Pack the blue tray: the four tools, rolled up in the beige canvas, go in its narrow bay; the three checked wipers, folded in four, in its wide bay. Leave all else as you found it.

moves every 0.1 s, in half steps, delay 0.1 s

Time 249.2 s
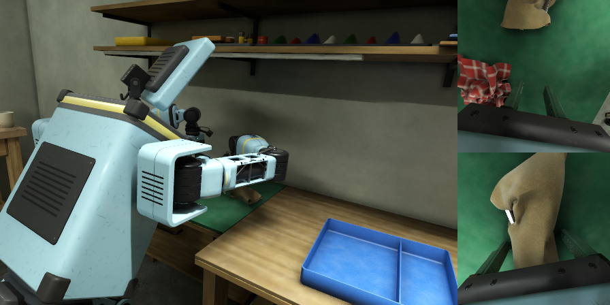C516 R509628547500600500563500578097e535571474 L460605574505600497444500417041e381562570

hold
R500500500500500500488
hold
R500500500500500500489
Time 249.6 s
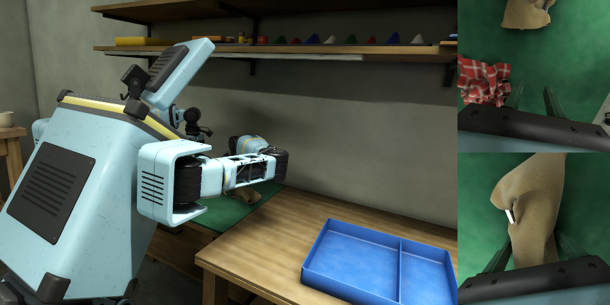C516 R509628547500600500563500578084e535571474 L460605574505600497444500417041e381562570

hold
hold
hold
R500500500500500500490
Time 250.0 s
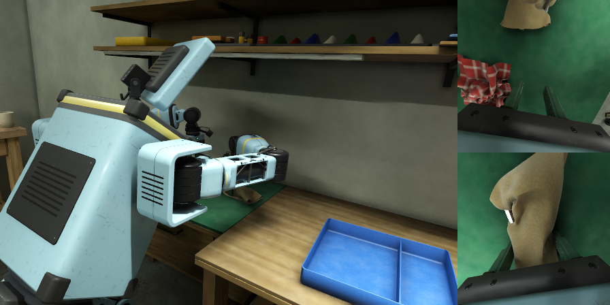C516 R509628547500600500563500578072e535571474 L460605574505600497444500417041e381562570

hold
R500500500500500500497
hold
R500500500500500500490
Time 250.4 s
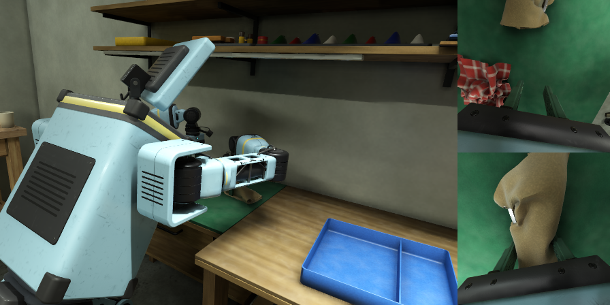C516 R509628547500600500563500578061e535571474 L460605574505600497444500417041e381562570

hold
hold
R500498500500500500490
R500498500500500500490
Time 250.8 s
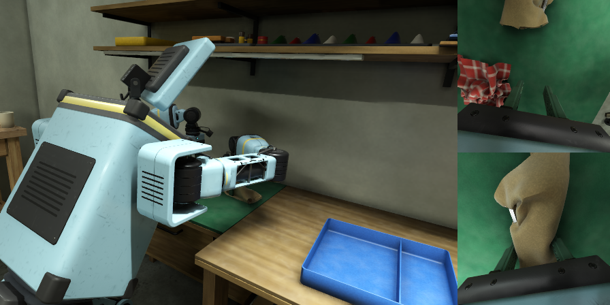C516 R509629547500600500563500578059e535571474 L460605574505600497444500417041e381562570

hold
hold
hold
hold
hold
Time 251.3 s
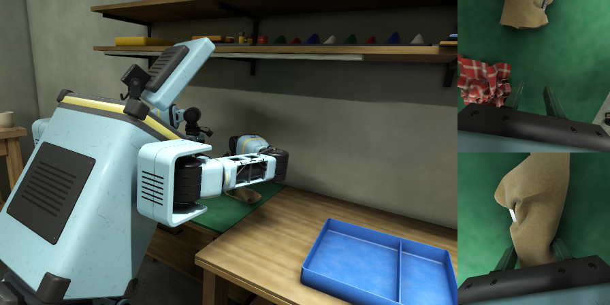C516 R509628547500600500563501578059e535571474 L460605574505600497444500417041e381562570

hold
R500498500
R500500500501500497490
R500500500501500497490
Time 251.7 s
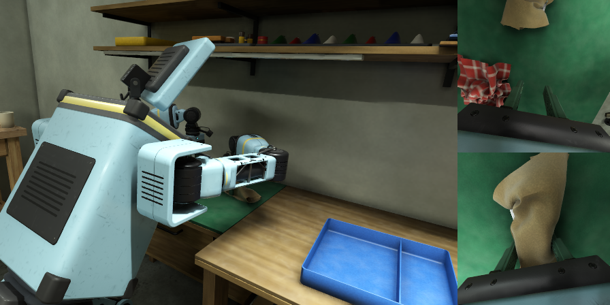C516 R509628547500600500563500578058e535571474 L460605574505600497444500417041e381562570

R500500500500500500490
R500500500500500500490
hold
hold
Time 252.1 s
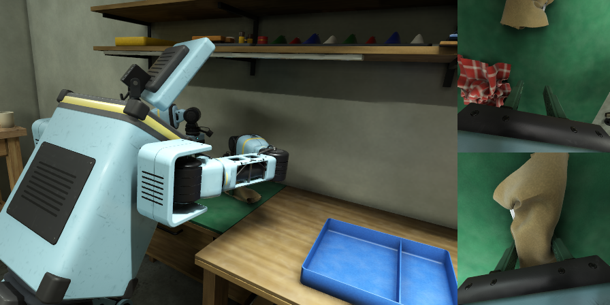C516 R509628547500600500563500578058e535571474 L460605574505600497444500417041e381562570

hold
hold
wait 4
R501486502
R502474504
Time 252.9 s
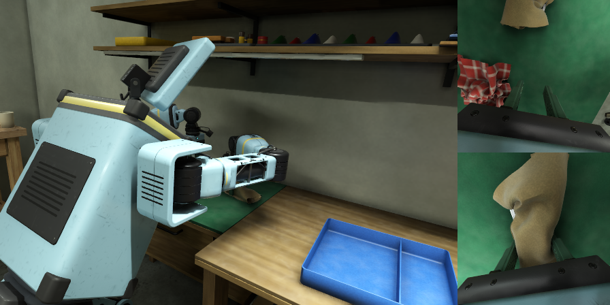C516 R509628547500600500563500578058e535571474 L460605574505600497444500417041e381562570

R502468504
R502466504
R504466505
R504468505
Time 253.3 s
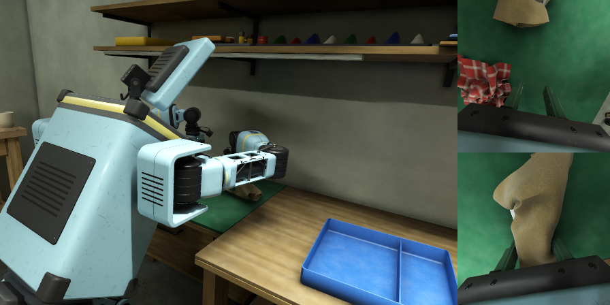C516 R510621548501600500563500578058e535568475 L460605574505600497444500417041e381562570

R505470507
R506470508
R508470509
R510472513
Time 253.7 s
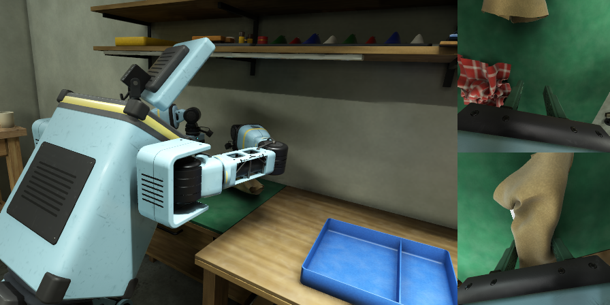C516 R511615550500600500563500578058e534565476 L460605574505600497444500417041e381562570

R510474513
R509478511
R507494506
R500514500e502502499
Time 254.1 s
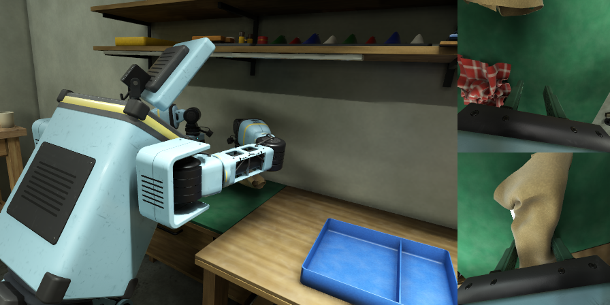C516 R513610552500600500563500578058e532563478 L460605574505600497444500417041e381562570

R494522492e507506495
R489520485e511508489
R486516482e511508489
R483514479e511508489
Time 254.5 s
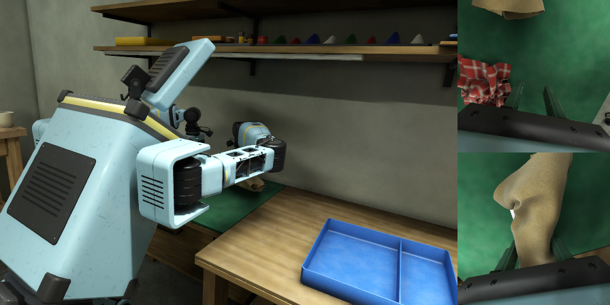C516 R512615550501600500563500578058e534565476 L460605574505600497444500417041e381562570

R483510479e511506489
R483510479e512506486
R483510479e508506492
R483510479e510506487
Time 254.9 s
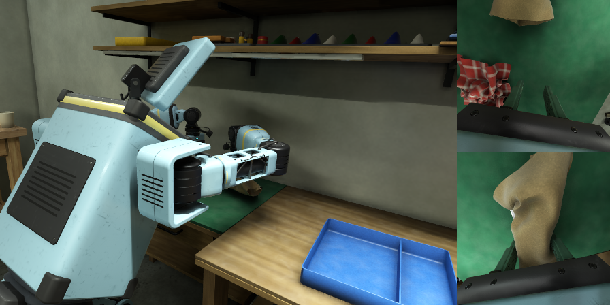C516 R508618546501600500563500578058e536566473 L460605574505600497444500417041e381562570

R483512479e509506490
R483514479499500503500e509508490
R486510482
R489508483
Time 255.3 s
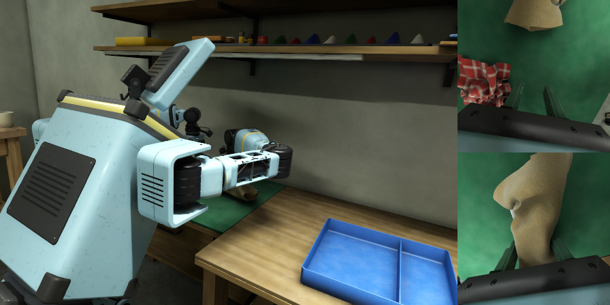C516 R504621541500600500563500578058e538568471 L460605574505600497444500417041e381562570

R492504491
hold
hold
hold
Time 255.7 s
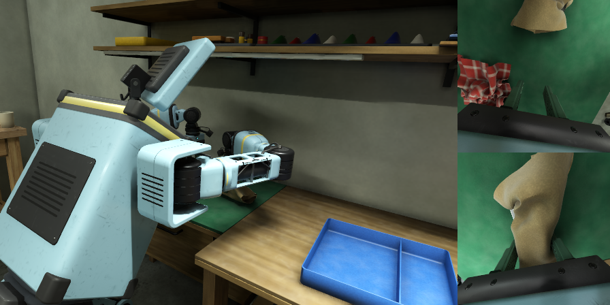C516 R503622539500600500563501578058e538569471 L460605574505600497444500417041e381562570

hold
hold
hold
hold
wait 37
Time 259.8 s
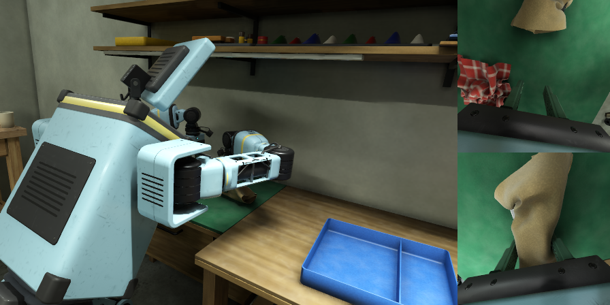C516 R503622539500600499563501578058e538569471 L460605574505600497444500417041e381562570

hold
R500498500500500500490
R500498500500500500490
R500500500500500500490
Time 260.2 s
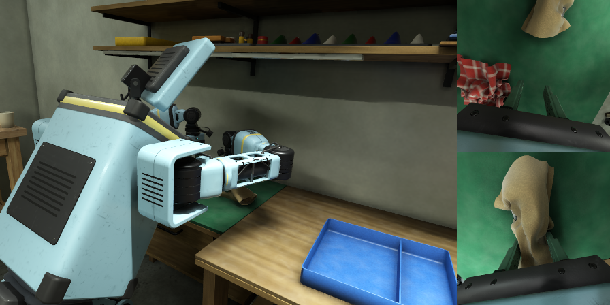C516 R503622540500600500563500578046e538568471 L460605574505600497444500417041e381562570

R499502498500500500490
R499500498500500500490
R499502498500500500490
R499502498500500500490
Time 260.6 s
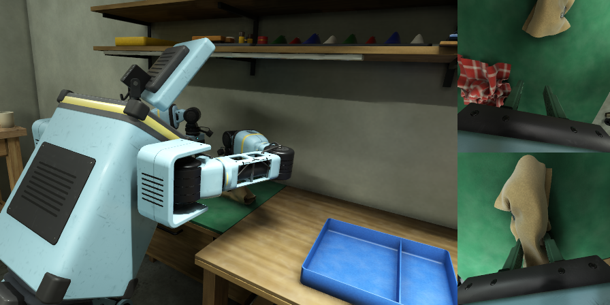C516 R503621540500600500563500578034e538568471 L460605574505600497444500417041e381562570

R499504498498500501490
R502506499497500499490
R502506499499500498490
R500504500500500500490
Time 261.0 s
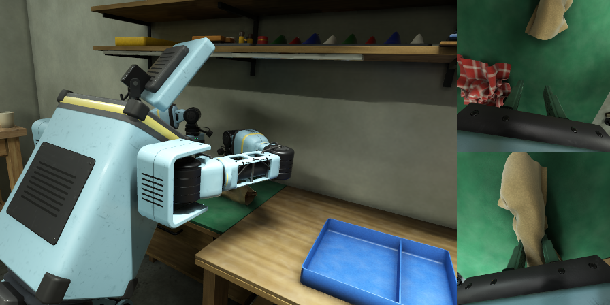C516 R503621540500600499563501578027e538568471 L460605574505600497444500417041e381562570

R500504500500500500490
R500504500502500499490
hold
hold
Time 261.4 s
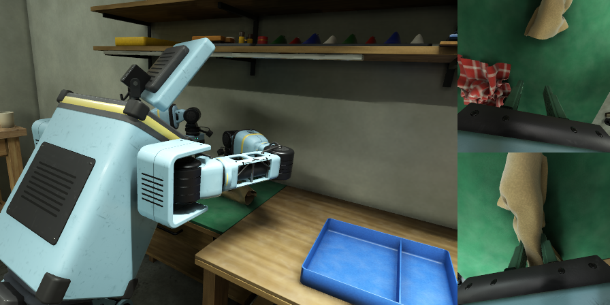C516 R503621539500600500563500578025e539568470 L460605574505600497444500417041e381562570

hold
hold
hold
hold
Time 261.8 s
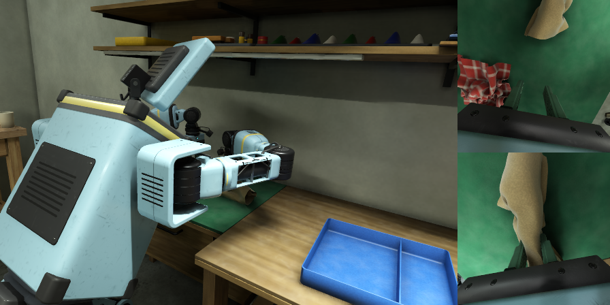C516 R503621539500600500563500578025e539568470 L460605574505600497444500417041e381562570

hold
hold
R498506496
R495510493
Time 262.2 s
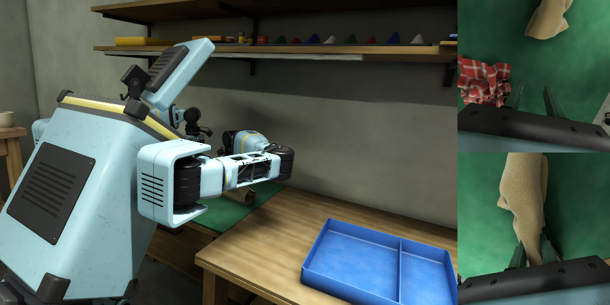C516 R503621539500600500563500578025e539568470 L460605574505600497444500417041e381562570

R492512492
R492514492
R492516491
R500498500500500500500
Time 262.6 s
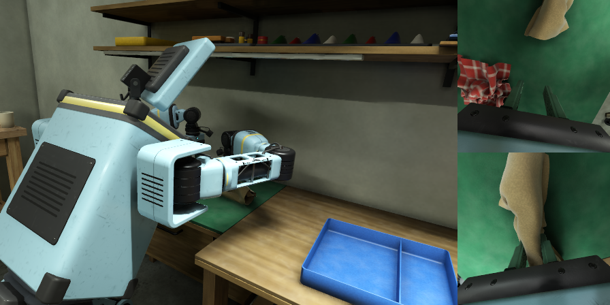C516 R502621538500600501563499578025e539568470 L460605574505600497444500417041e381562570

R501498502498500501500
hold
hold
hold
